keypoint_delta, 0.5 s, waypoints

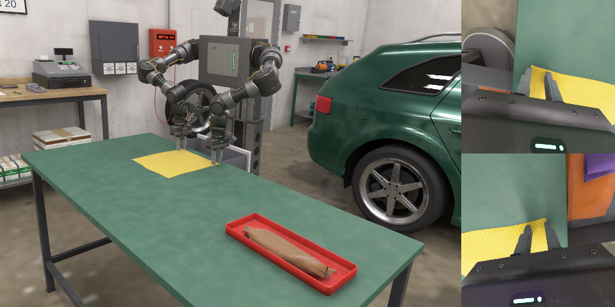R -233 575 1814, 3 100 -4, 72 1 69, 26. L -40 575 1625, -3 100 3, -72 0 -69, 26. Base. Camera 1389, 2 31 95, 100 -5 0

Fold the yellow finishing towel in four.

R498502498506501506495500495 L498502498506501506495500495 B500500500
